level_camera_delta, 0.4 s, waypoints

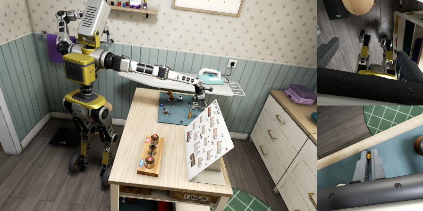R 451 790 1310, 47 87 -12, -24 0 -97, 7. L -426 494 1719, 0 100 0, 93 0 -37, 110. Base. Camera 852, 6 53 84, 99 -11 0

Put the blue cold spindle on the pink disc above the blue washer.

R478392464500490500493 L499500500 B500500500
